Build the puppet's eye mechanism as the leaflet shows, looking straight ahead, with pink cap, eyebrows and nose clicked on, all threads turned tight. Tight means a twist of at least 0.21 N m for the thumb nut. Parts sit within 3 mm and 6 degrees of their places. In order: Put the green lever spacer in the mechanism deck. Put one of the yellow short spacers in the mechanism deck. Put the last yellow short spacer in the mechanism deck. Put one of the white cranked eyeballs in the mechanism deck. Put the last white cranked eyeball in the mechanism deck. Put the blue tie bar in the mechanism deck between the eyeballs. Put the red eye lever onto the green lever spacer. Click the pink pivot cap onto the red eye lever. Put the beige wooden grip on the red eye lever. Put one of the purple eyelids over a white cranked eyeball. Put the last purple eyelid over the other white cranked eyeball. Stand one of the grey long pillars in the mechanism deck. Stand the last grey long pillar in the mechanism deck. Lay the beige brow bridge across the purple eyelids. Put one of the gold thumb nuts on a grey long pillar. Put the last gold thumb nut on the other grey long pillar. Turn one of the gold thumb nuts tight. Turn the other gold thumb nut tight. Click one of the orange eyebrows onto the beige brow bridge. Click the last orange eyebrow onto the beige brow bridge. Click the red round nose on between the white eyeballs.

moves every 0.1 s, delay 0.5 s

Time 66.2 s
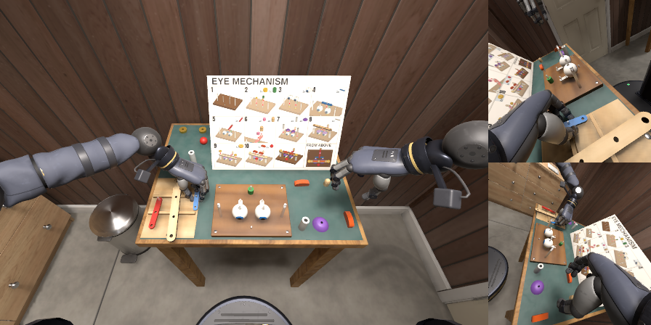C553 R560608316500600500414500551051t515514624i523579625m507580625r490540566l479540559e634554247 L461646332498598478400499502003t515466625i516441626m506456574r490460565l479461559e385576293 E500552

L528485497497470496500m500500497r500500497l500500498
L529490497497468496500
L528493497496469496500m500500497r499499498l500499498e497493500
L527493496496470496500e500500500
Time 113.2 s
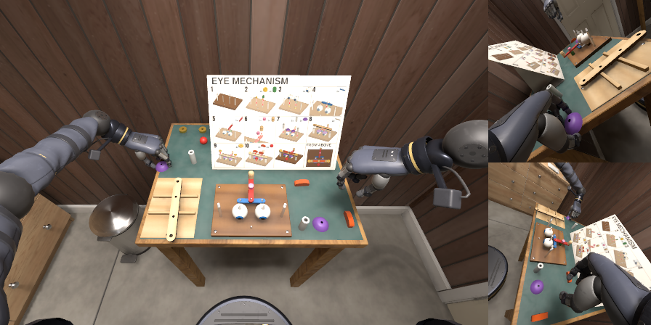C553 R560608316500600500414500551013t515527624i515567626m506543574r490540566l479539560e634554247 L426649366516599499401516502025t515481625i515425626m506456574r491460566l479461560e392581297 E500552

L500494500m500500497r500500497l501500497
L500490500m500500497
L507489500
L520491500t501493499m500500498r500499499l500499499
L528494500
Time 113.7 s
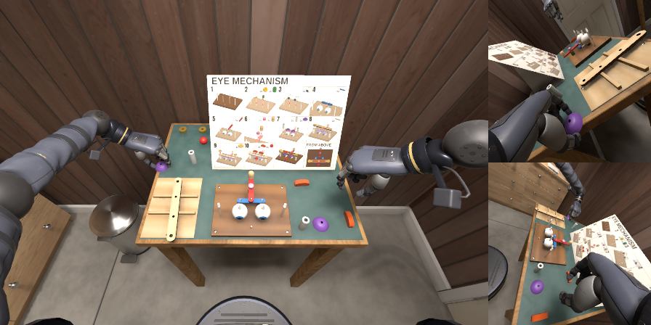C553 R560608316500600500414500551013t515527624i515567626m506543574r490540566l479539560e634554247 L426649366516599499401516502024t515481625i515427625m506456571r490460564l479461557e392581297 E500552

L529498500e503499503
L521500500
L510499500
hold
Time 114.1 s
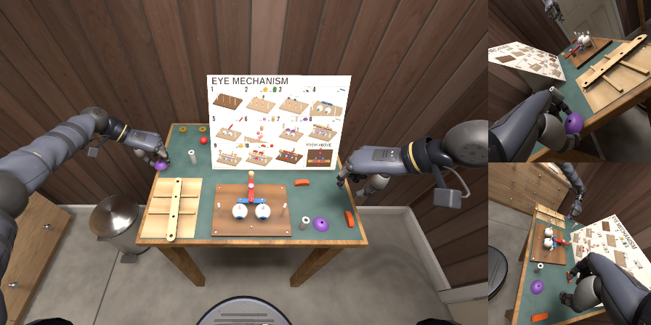C553 R560608316500600500414500551013t515527624i515567626m506543574r490540566l479539560e634554247 L427645366516599499401516502024t515481625i515427625m506456568r490460561l479461555e390580296 E500552

hold
hold
L504493497500499500500
L511485492500498500500
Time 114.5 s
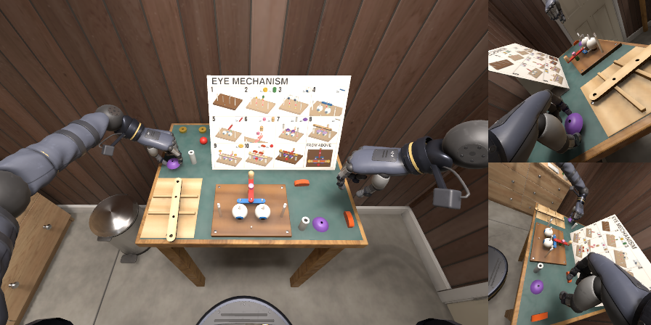C553 R560608316500600500414500551013t515527624i515567626m506543574r490540566l479539560e634554247 L438644366515599499401515502024t515481625i515428625m506456567r490459561l479460555e391580297 E500552

L523483484501495500500r499499499
L535486476500493500500
L541488471500492499500
L542488472500491499500e487492490
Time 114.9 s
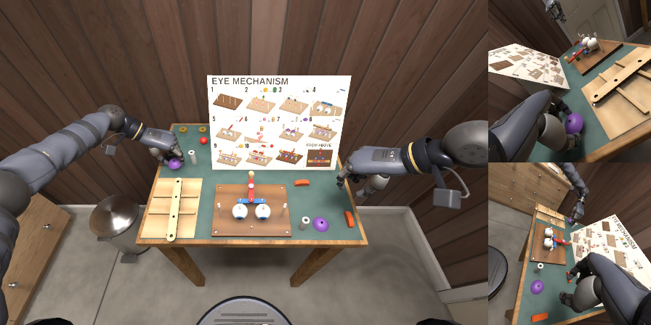C553 R560608316500600500414500551013t515527624i515567626m506543574r490540566l479539560e634554247 L439644366516599499401516502024t515481625i515428625m506456567r490459561l479460555e390580296 E500552

L542488472500491500500
L542488472500491500500
L542488471500491499500
L542488471500491499500
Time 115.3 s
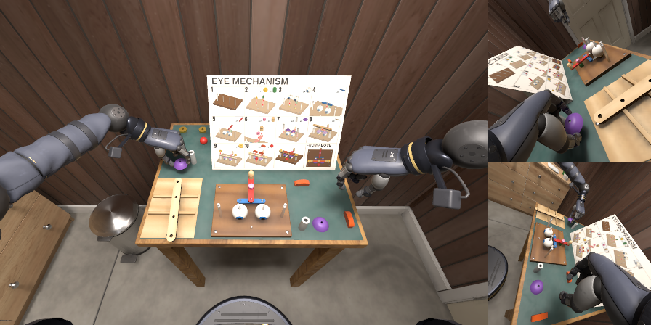C553 R560608316500600500414500551013t515527624i515567626m506543574r490540566l479539560e635554247 L450637358515599501401515494024t515481625i515428625m506456567r490459560l479460554e383578290 E500552

L542488472499492499500
L542489472499492499500
L541489472500491500500
L541489471500491500500
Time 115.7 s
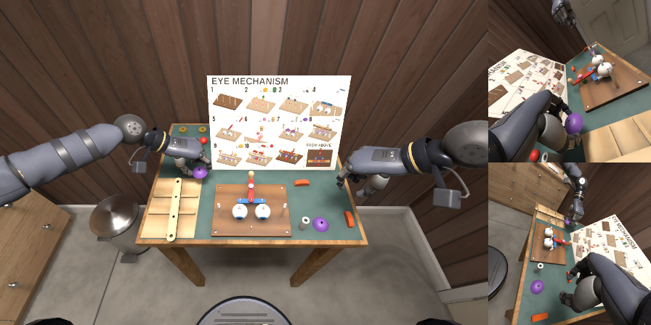C553 R560608316500600500414500551013t515527624i515567626m506543574r490540566l479539560e634554247 L468632346515599503403515481024t515481625i515428625m506456567r490459560l479460554e380574289 E500552

L541489472500491500500
L541489473500491500500
L538494476500491500500
L532500479500493500500
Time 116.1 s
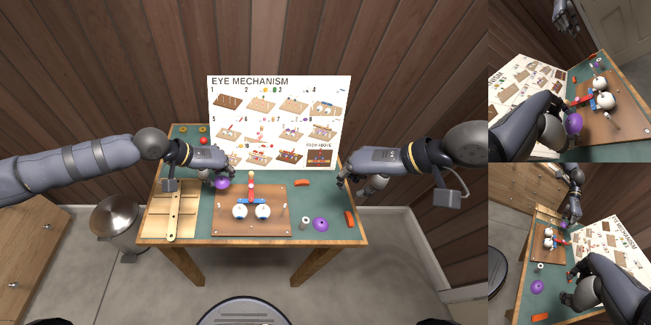C553 R560608316500600500414500551013t515527624i515567626m506543574r490540566l479539560e634554247 L483628335515599505406516471024t515481625i515428625m506456567r490459560l479460554e383574292 E500552

L519508488500496500500
L506513495e506508499
L499510499
L498504500
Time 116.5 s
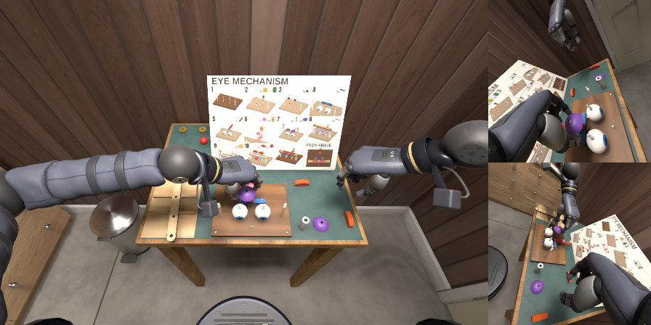C553 R560608316500600500414500551013t515527624i515567626m506543574r490540566l479539560e634554247 L501623323514599507410516459024t515481625i515428625m506456567r490459560l479460554e393581298 E500552

hold
hold
L502501501
L502503502
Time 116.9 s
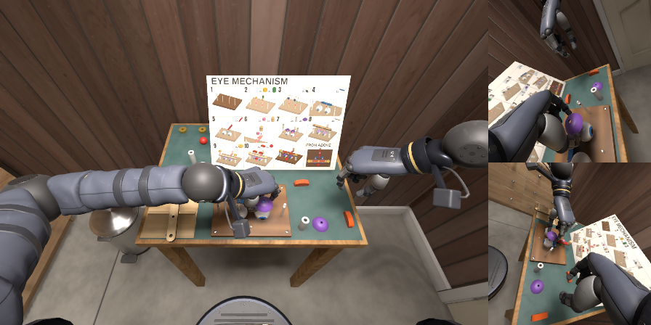C553 R560608316500600500414500551013t515527624i515567626m506543574r490540566l479539560e634554247 L510627317513599508413515453024t515481625i515428625m506456567r490459560l479460554e401588300 E500552

L501506502
L500508501
L500510500
L500510499
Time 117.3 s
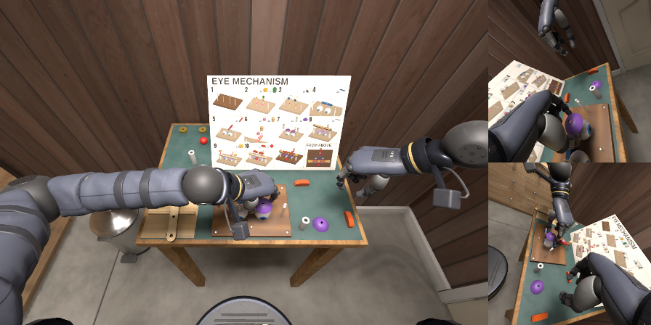C553 R560608316500600500414500551013t515527624i515567626m506543574r490540566l479539560e634554247 L510627317514599508413516453024t515481625i515428625m506456567r490459560l479460554e401588299 E500552

L500510500
L500509500
L500508500
L500506500
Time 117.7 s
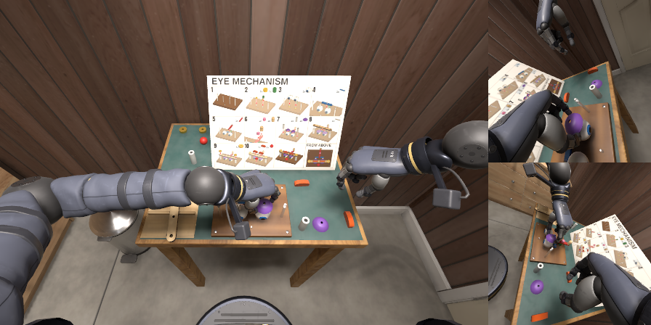C553 R560608316500600500414500551013t515527624i515567626m506543574r490540566l479539560e634554247 L510630317514599508413516453024t515481625i515428625m506456567r490459560l479460554e402590299 E500552

hold
hold
hold
R498503499t500492500i500508500 Lt500496500i501503500
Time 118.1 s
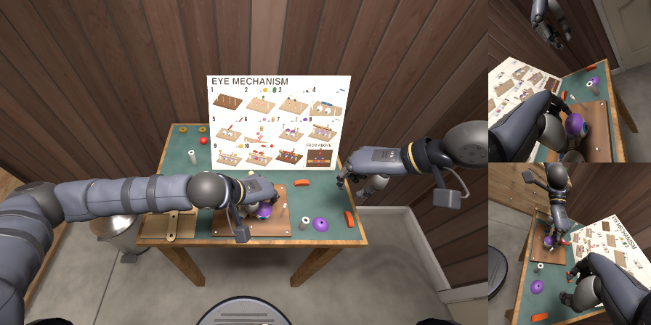C553 R560608316500600500414500551013t515527624i515567626m506543574r490540566l479539560e634554247 L510634317514599508413516453024t515481625i515428625m506456567r490459560l479460554e402591298 E500552

R496509497t500487500i500512500 Lt500501500i500501500
R493525496 Lt500501500i500499500
R492540495 Lt500503500i500497500
R491547495 Lt500503500i500496500
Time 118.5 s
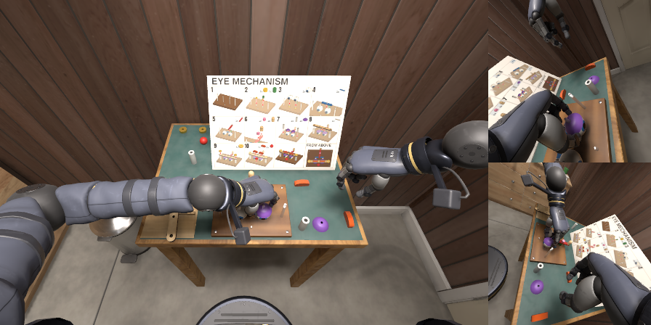C553 R560608316500600500414500551013t515527624i515567626m506543574r490540566l479539560e634554247 L510635317514599508413516453024t515481625i515428625m506456567r490459560l479460554e402592297 E500552

R491547495 L500498500t500504500i500495500m500500502r500500502l500500501
R492544495 L500488500t500502500m500500504r500501503l500501502
R493539496 L497476500m500500505r500502503l500501504
R495529498 L485471499499499501500m500500504r500501503l501501503
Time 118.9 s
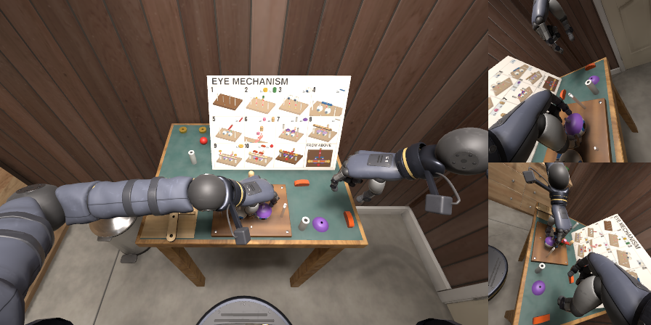C553 R558613315500600500414500551029t515516624i515577626m506543574r490540566l479539560e634555248 L510635317514599508413516453026t515483625i515427626m506456567r490459560l479460554e402592297 E500552

R498519499 L472471500m500500503
R499509499 L461478499499500502500m500500502r500500502l500500501e465472490
L454486499499500502500l500500501
L452490499498500503500r500499501
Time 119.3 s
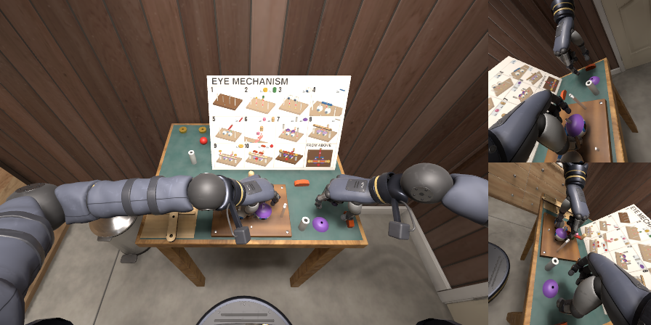C553 R554635313500600500414500551032t515514624i515579626m506543574r490540566l479539560e632564253 L510632317514599508413516453032t515486625i515421626m506457570r490460562l478460556e401590298 E500552

L452490500498500503500r500499501
L453490500498500503500
L453490500
R500500500 L453490499498500502500
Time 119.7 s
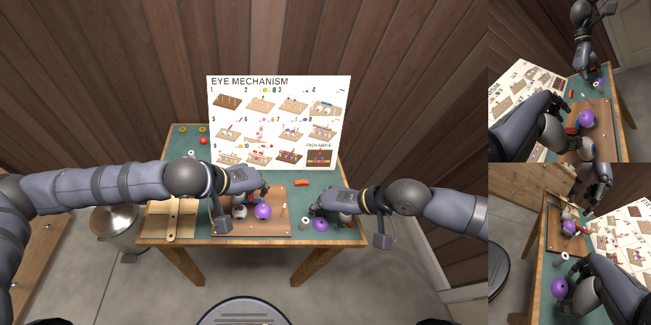C553 R553642312500600500414500551032t515514624i515579626m506543574r490540566l479539560e631566254 L500622317512599507413514452032t515486625i515421626m506457574r490460565l479461559e392582297 E500552

L452490499498500503500
L453491500498500503500
L453491500498500503500
L453490500498500503500
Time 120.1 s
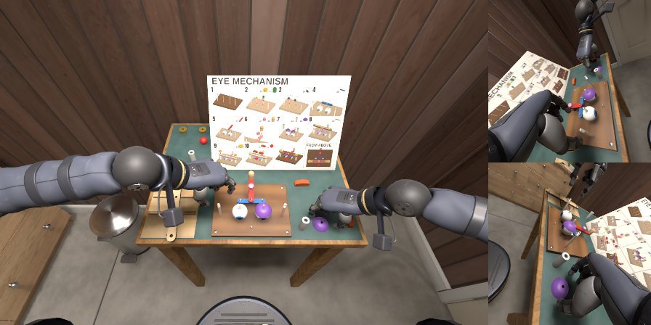C553 R553642312500600500414500551032t515514624i515579626m506543574r490540566l479539560e632566254 L476617317508600504413509452032t515486625i515421626m506457574r490460566l478461559e372568281 E500552

L454490500499500503500
L460492499499500502500
L469494500499500502500
L484497500
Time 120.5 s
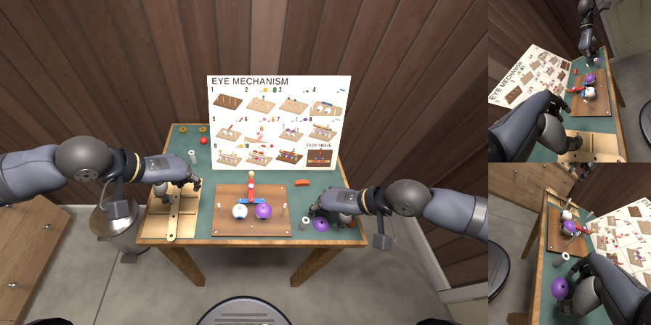C553 R553642312500600500414500551032t515514624i515579626m506543574r490540566l479539560e632566254 L456613317504600502413505451032t515486625i515421626m506457574r490460566l478461559e362559264 E500552

hold
L500500500
hold
R500500500
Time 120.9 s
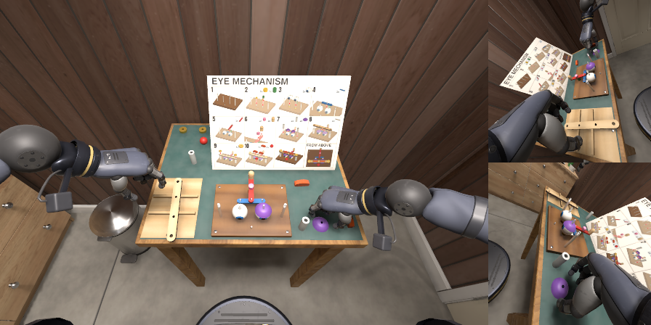C553 R553642312500600500414500551032t515514624i515579626m506543574r490540566l479539560e632566254 L437609317501600501413501451032t515486625i515421626m506457574r490460566l478461559e359553251 E500552

R500503500e500498503
R500506500
R500509501
R500511500
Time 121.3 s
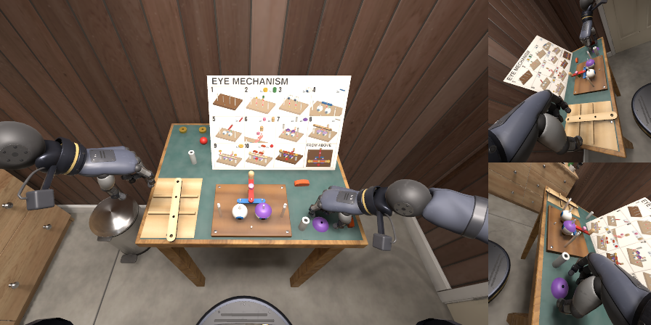C553 R553642312500600500414500551032t515514624i515579626m506543574r490540566l479539560e632566254 L435608317500600500413500451032t515486625i515421626m506457574r490460566l478461559e358553250 E500552

R500509500
R500505500
hold
hold
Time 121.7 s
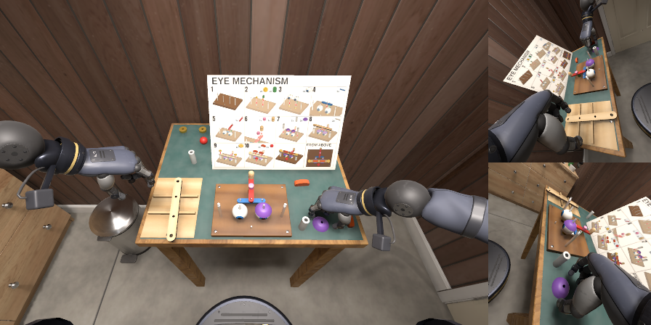C553 R553643312500600500414500551032t515514624i515579626m506543574r490540566l479539560e632566255 L435608317500600500413500451032t515486625i515421626m506457574r490460566l478461559e358553250 E500552

hold
Rt500506500i500495500
hold
Ri500494500
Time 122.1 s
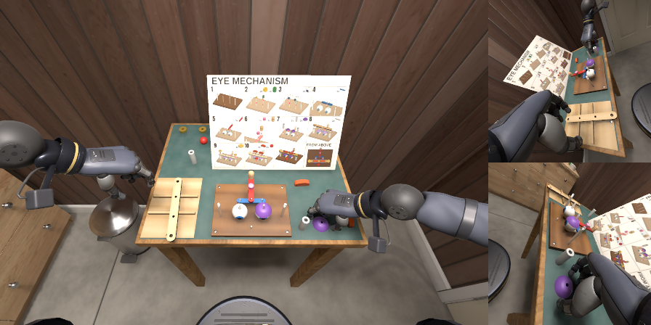C553 R553647312500600500414500551032t515514624i515579626m506543574r490540566l479539560e631568255 L435608317500600500413500451032t515486625i515421626m506457574r490460566l478461559e358553250 E500552

Rt500504500i500494500
Rt500504500i500494500
Ri500494500
hold
Ri500497499m500500498r500500499l500500498
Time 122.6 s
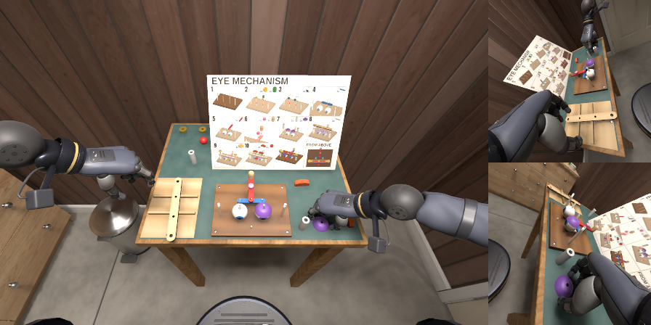C553 R553647312500600500414500551025t515519624i515575626m506543574r490540566l479539560e631568255 L435608317500600500413500451032t515486625i515421626m506457574r490460566l478461559e358553250 E500552

R502501503500497500500r500501498
R506501508500491500500m500500497l500500498
R510501515500484500500
R513501522500477500500
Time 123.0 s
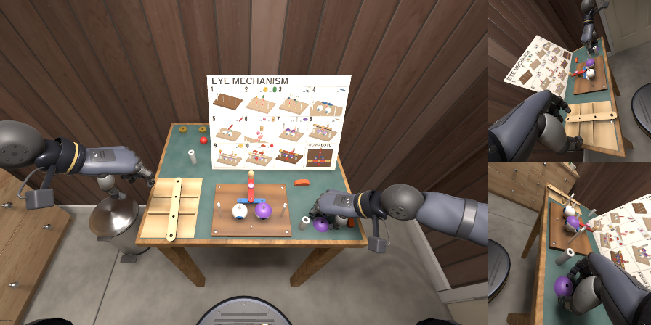C553 R553647312500600500414500551021t515520625i515570626m506543574r490540566l479539560e631568255 L435608317500600500413500451032t515486625i515421626m506457574r490460566l478461559e358553250 E500552

R516501526500473500500
R518500526500473500500t500502499r500500499l501500499
R523500523500479500500
R530500518500489500500
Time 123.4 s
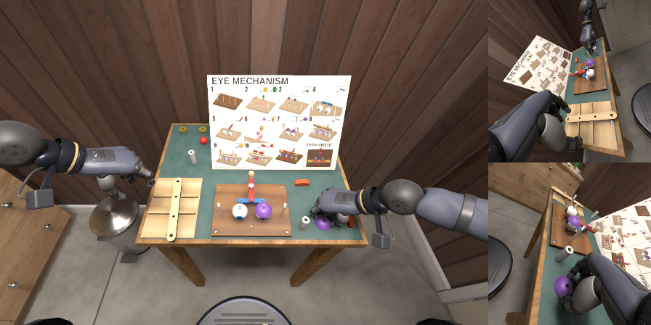C553 R555647316500600500408500540021t515520625i515570626m506543571r490541564l478540557e630568258 L435608317500600500413500451032t515486625i515421626m506457574r490460566l478461559e358553250 E500552

R533500512500496500500t500504500i501496500r500500499
R532500506
R526500503
R518501501
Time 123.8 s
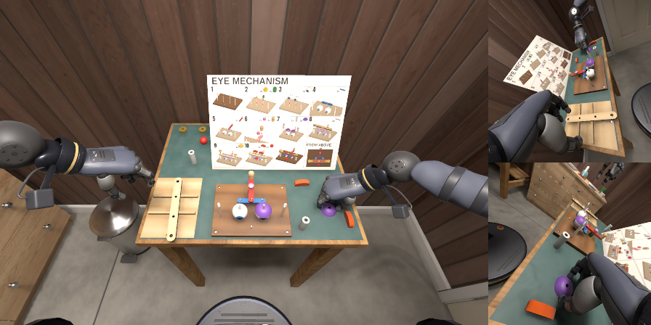C553 R562647325500600500400500507021t515520624i515570625m506543571r490541563l479540557e627570264 L435608317500600500413500451032t515486625i515421626m506457574r490460566l478461559e358553250 E500552

R511501501
hold
hold
hold
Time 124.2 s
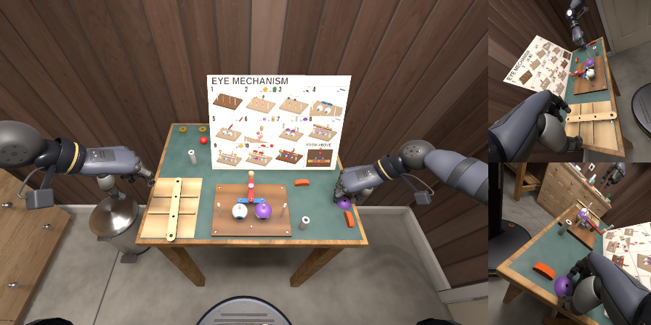C553 R576647330500600500400500501020t515521624i515570626m506543571r490541562l479540556e627571265 L435608317500600500413500451032t515486625i515421626m506457574r490460566l478461559e358553250 E500552

Rt500501500i500498500
Rt500501500i500499500
Rt500499500i500501500
Rt500497500i500503500
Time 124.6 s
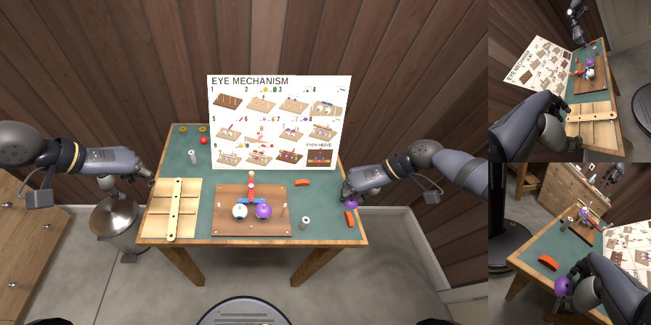C553 R579647330500600500400500501020t515521624i515570626m506543571r490541562l479540556e628570264 L435608317500600500413500451032t515486625i515421626m506457574r490460566l478461559e358553250 E500552

Rt500496500i500504500
Rt500493500i500509500m500500501r500500501l500500501
Rm500500502r500500502l500500502
Rt500497500i500506499m500500503 L500500500
Ri500501499r500500502l500500502
hold
R501500500500500502500
R503502500500500506500r500500501
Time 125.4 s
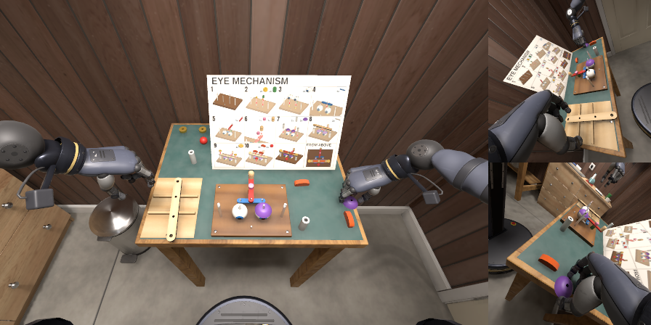C553 R579647330500600500400500501028t515517625i515575626m506543571r490541563l479540556e627570264 L435608317500600500413500451032t515486625i515421626m506457574r490460566l478461559e358553250 E500552

R504503500500500509500
R504504499500500511500
R503504500500500509500
R502502500500500505500
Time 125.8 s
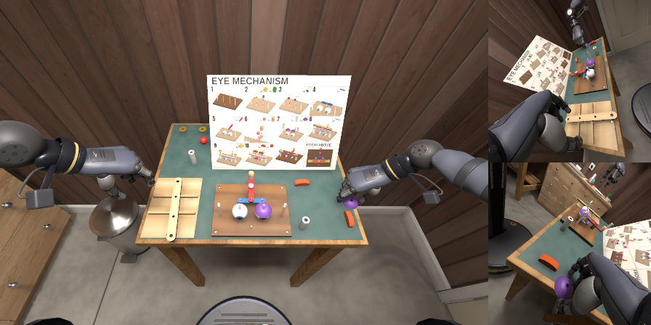C553 R579647330500600500400500501033t515513625i515580625m506543574r490541565l479539559e627570264 L435608317500600500413500451032t515486625i515421626m506457574r490460566l478461559e358553250 E500552

R500500500
hold
hold
Rt500505500i500495500
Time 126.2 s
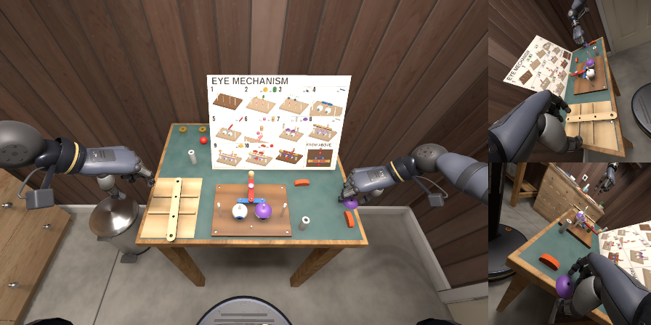C553 R580648330488599500401488501033t515513625i515580625m506543574r490541566l479539559e627572263 L435608317500600500413500451032t515486625i515421626m506457574r490460566l478461559e358553250 E500552

hold
Rt500505500i500495500
Rt500504500i500496500
Rt500504500i500496500
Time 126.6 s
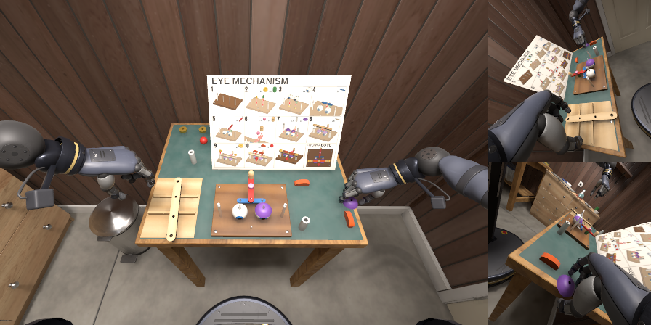C553 R580649330484599500401484501033t515513625i515580625m506543574r490541566l479539559e627573263 L435608317500600500413500451032t515486625i515421626m506457574r490460566l478461559e358553250 E500552

Rt500501500i500499500
Rt500505499i500495499m500500499r500500498l500500499
Rm500500497r500500497l500500497
R500500500t500506499i500494499
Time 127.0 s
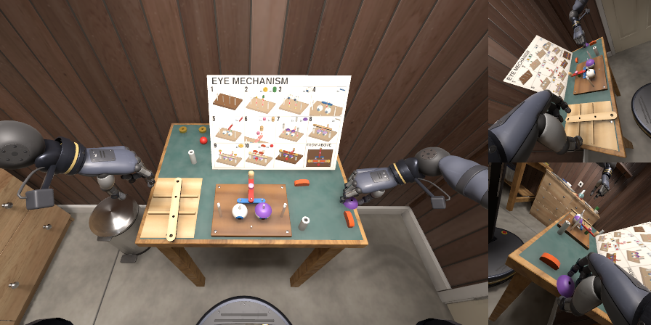C553 R580649330484599500401484501026t515518625i515575625m506543574r490541566l479539559e627573263 L435608317500600500413500451032t515486625i515421626m506457574r490460566l478461559e358553250 E500552

R500498500m500500497r500500497l501500498
R500494500m500500497r500500497l501501498
R500490500
R494489500e502492500
R481491500m500501499r500501499l500500499
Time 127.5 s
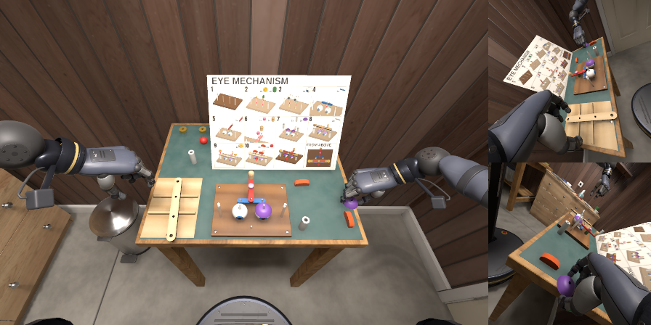C553 R580649330484599500401484501024t515520624i515574625m506543571r490541563l478540557e627573263 L435608317500600500413500451032t515486625i515421626m506457574r490460566l478461559e358553250 E500552

R472494500
R471498500
R478499500
R489500500
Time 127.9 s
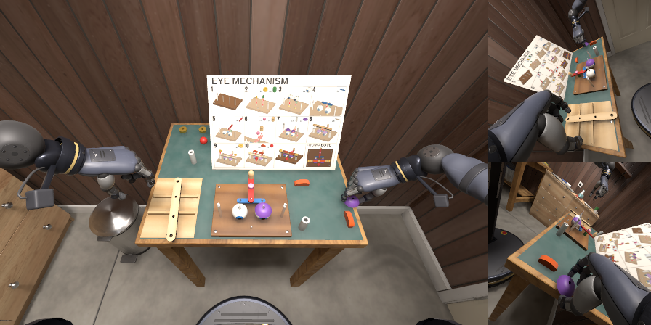C553 R580646330484599500401484501024t515520624i515574625m506543568r490541561l479540555e627572263 L435608317500600500413500451032t515486625i515421626m506457574r490460566l478461559e358553250 E500552

hold
hold
hold
R500488499
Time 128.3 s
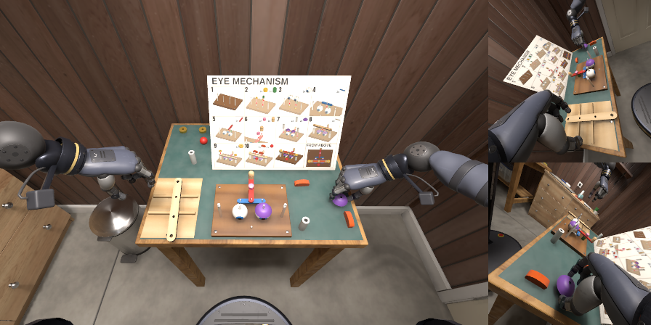C553 R569644330484599500401484501024t515520624i515574625m506544568r490541560l479540554e627572264 L435608317500600500413500451032t515486625i515421626m506457574r490460566l478461559e359553250 E500552

R497476499500499500500
R484469497500496500500
R468470494500491500500
R456476492500488500500e491501520
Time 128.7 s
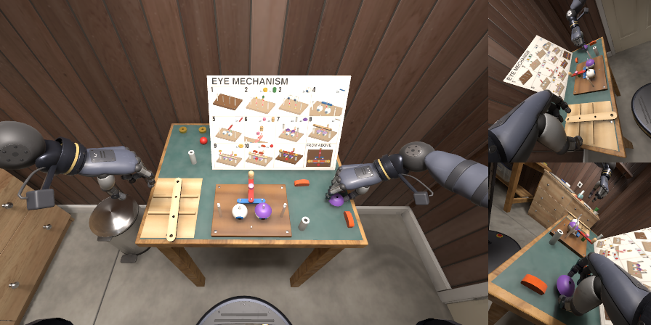C553 R568644330484599500401484501024t515520624i515574625m506544568r490541560l479540554e626573265 L435608317500600500413500451032t515486625i515421626m506457574r490460566l478461559e358553250 E500552

R449484492500486500500e486504527
R446488491500485500500e482506531
R446488491500485500500
R447488491500485500500
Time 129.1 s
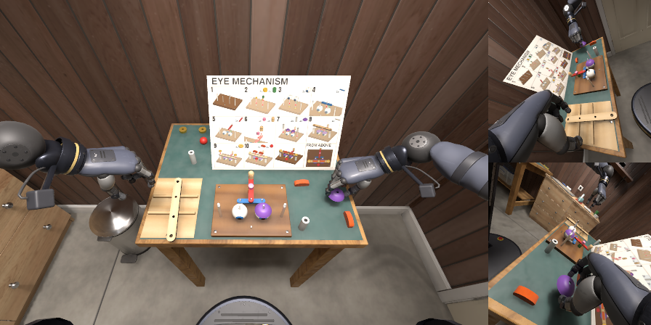C553 R563634329484599500401484497024t515520624i515574625m506544568r490541560l479540554e627570265 L435608317500600500413500451032t515486625i515421626m506457574r490460566l478461559e358553250 E500552

R447488490499486501500
R447488490499486501500
R446488491500485500500e463503536
R446489491501485500500e459500536
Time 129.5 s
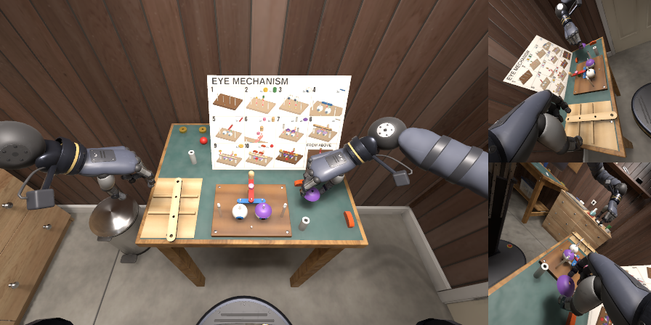C553 R538626325485599496405485474024t515520624i515574625m506544568r490541560l479540554e620572279 L435608317500600500413500451032t515486625i515421626m506457574r490460566l478461559e358553250 E500552

R448491491500486500500
R457502492500488500500
R467513494500491501500
R483519497
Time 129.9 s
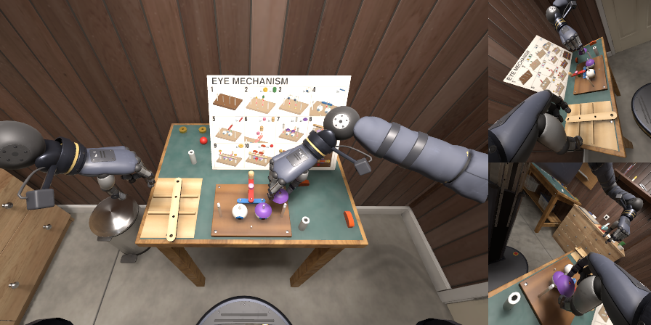C553 R515621321486599492413484453024t515520624i515574625m506544568r490541560l479540554e606575294 L435608317500600500413500451032t515486625i515421626m506457574r490460566l478461559e358553250 E500552

R495518499500499500500
R501511500
hold
hold
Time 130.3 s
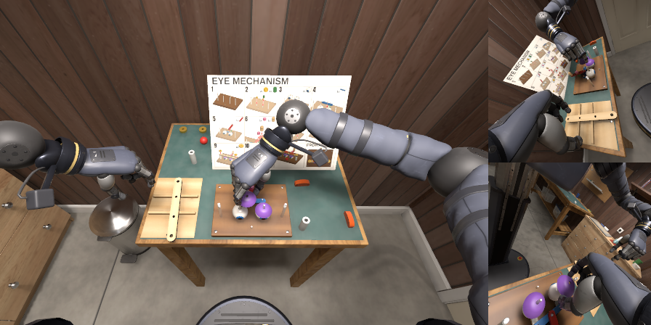C553 R498621318488599490422484439024t515520624i515574625m506544568r490541560l479540554e592576304 L435608317500600500413500451032t515486625i515421626m506457574r490460566l478461559e359553250 E500552

hold
R500502500
R501504501
R501507501
